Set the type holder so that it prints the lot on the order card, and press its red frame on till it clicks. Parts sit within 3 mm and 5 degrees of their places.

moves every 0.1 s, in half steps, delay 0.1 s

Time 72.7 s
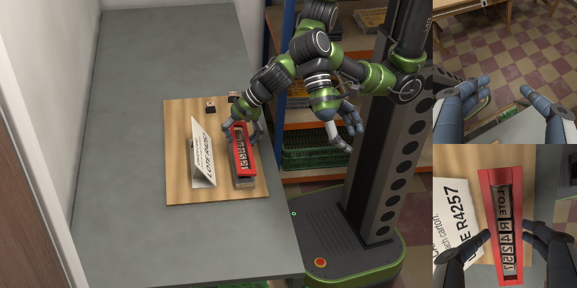C543 R512759537488599497599512509049t500468644i512535646m488535647e578697615 L574700470558578477458505410050t500534645i512467647m488468647e618699527

R496508501
R494508503501500493500
R496508501501500484500
R496512501501500479500
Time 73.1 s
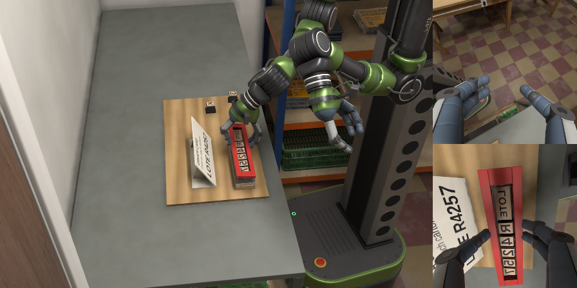C543 R512762536490599496599511509049t500468644i512535646m488535647e577697615 L574700470558578477458505410050t500534645i512467647m488468647e618699527

R496514501501500479500
R499518501501500484500
R500518503
R501516501
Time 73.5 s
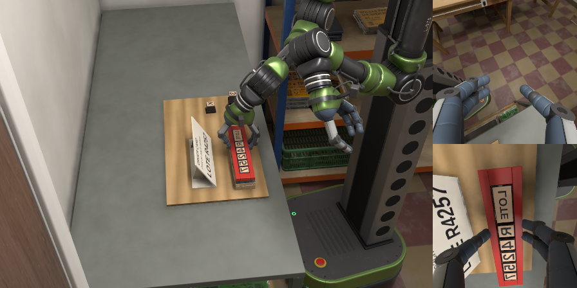C543 R511764537501600498600499509049t500468644i512535646m488535647e574696612 L574700470558578477458505410050t500534645i512467647m488468647e618699527

R501510501499500499500
R503506503
hold
hold
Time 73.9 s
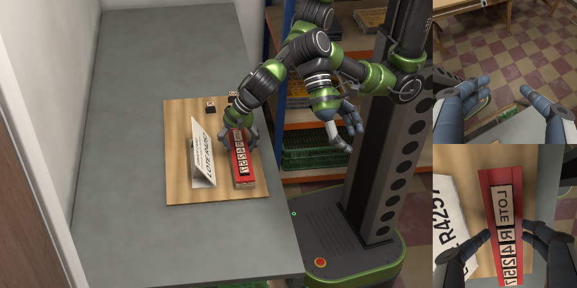C543 R511767536502600497600498509049t500469644i512535646m488535647e574696611 L574700470558578477458505410050t500534645i512467647m488468647e618699527

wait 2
R501510501
R501518501
R501526501t500538484
R503534503
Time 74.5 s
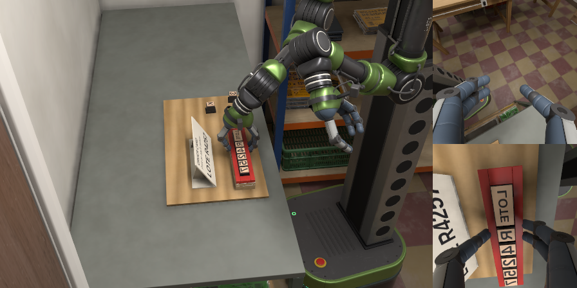C543 R511767536502600497600498509049t500469644i512535646m488535646e574696611 L574700470558578477458505410050t500534645i512467647m488468647e618699527

R503538503t500539482i500465489m500466489
R503540503
hold
hold
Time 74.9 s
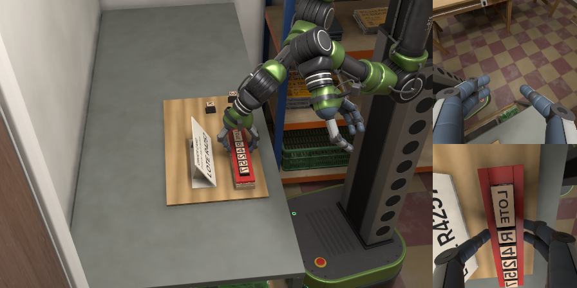C543 R511768536502600497600498509049t500470643i512535646m488535646e573695610 L575700470558578477457505410050t500534645i512467647m488468647e618699527

R504522504
R504512504
R504502504
R506492503
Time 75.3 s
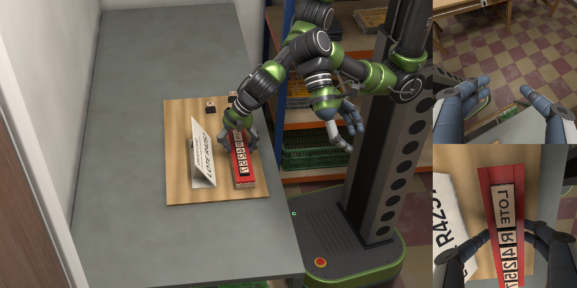C543 R511768536503600497600498509049t500470643i512536646m488536646e573695610 L575700470558578477457505410050t500534645i512467647m488468647e618699527

R506488503
R504486501
R504486501
hold
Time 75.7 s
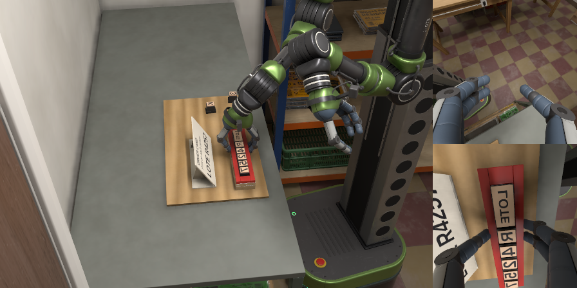C543 R511768536503600498600497509049t500469643i512535646m488535646e574696611 L574700469558578477458505410050t500534645i512467647m488468647e618700527

hold
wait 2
R501488501t500531488i500474493m500474493
Rt500511498i500491499m500491499
Rt500499500i500501500m500501500
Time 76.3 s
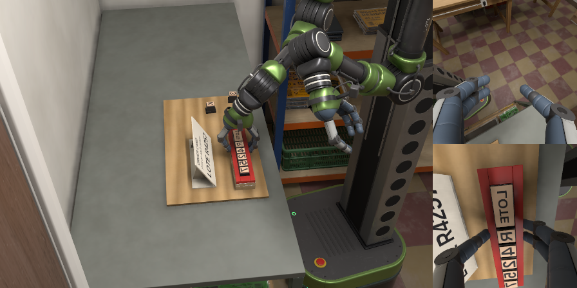C543 R511768536503600498600498509049t500469644i512535646m488535646e574696611 L574700469558578477458505410050t500534645i512467647m488468647e618699527

Rt500498500i500502500m500502500
Rt500498500i500503500m500503500
Rt500497500i500504500m500504500
Rt500486501i500511500m500511500
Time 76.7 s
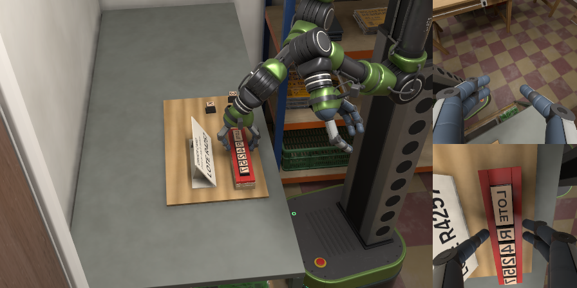C543 R511766537502600497600498509056t500465644i512538647m488538647e574696611 L574700470558578477458505410050t500534645i512467647m488468647e618699527

Rt500483501i500511500m500511500
Rt500488501
Rm500504500
hold
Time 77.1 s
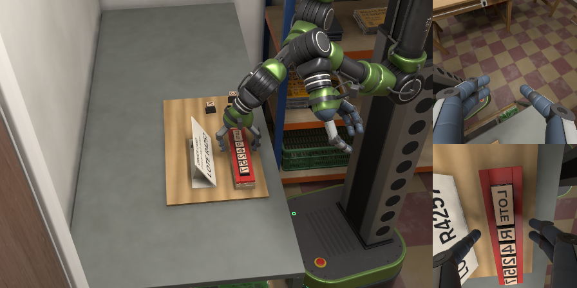C543 R511766536503600497600498509082t500449646i512549647m488549647e574696611 L574700470558578477458505410050t500534645i512467647m488468647e618699527

Ri500501500
R503496503
R501484501
R501466501
R501442501
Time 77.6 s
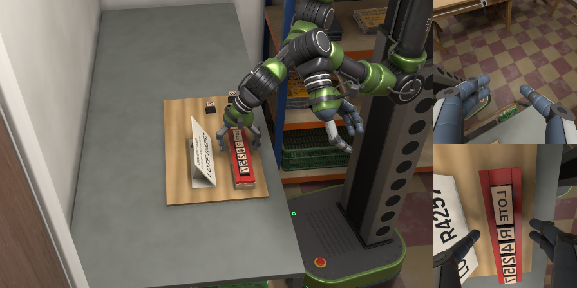C543 R511766536503600497600498509083t500449646i512549647m488549647e574696611 L574700470558578477458505410050t500534645i512467647m488468647e618699527

R504418504
R513400515
R523390528
R531396539
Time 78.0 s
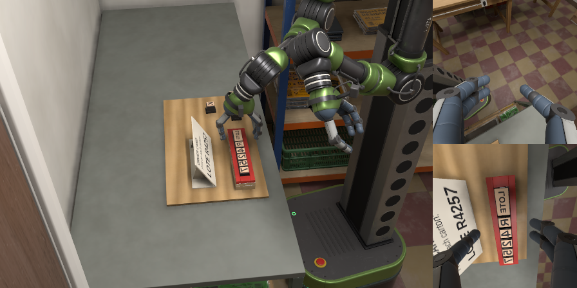C543 R512752537502600497600498509083t500449646i512549647m488549647e575696613 L574700470558578477458505410050t500534645i512467647m488468647e618699527

R534408542
R531426539
R524444532
R517466523
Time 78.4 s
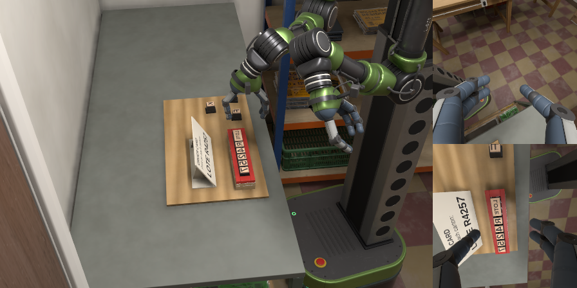C543 R516739543502600497600498509083t500449646i512549647m488549647e578698618 L574700470558578477458505410050t500534645i512467647m488468647e618699527

hold
hold
hold
hold
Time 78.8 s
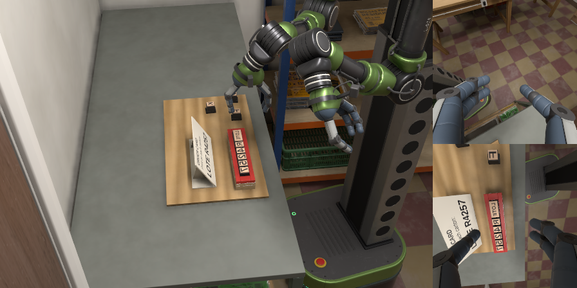C543 R518735545502600497600498509083t500449646i512549647m488549647e580698620 L574700470558578477458505410050t500534645i512467647m488468647e618699527

hold
hold
hold
hold
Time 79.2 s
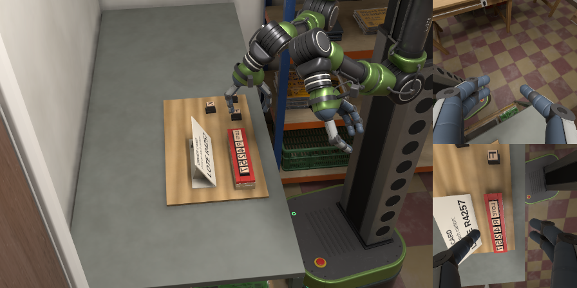C543 R518735545503600497600498509083t500449646i512549647m488549647e580698620 L574700470558578477458505410050t500534645i512467647m488468647e618699527

hold
hold
hold
hold
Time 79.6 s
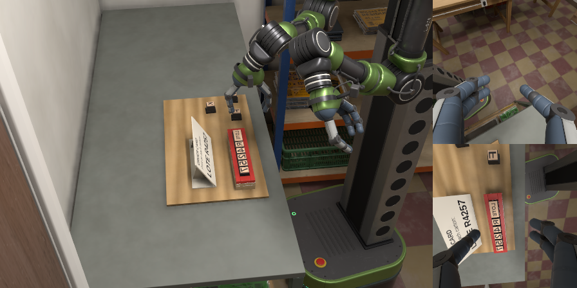C543 R518735545503600497600498509083t500449646i512549647m488549647e579698620 L574700470558578477458505410050t500534645i512467647m488468647e618699527

done
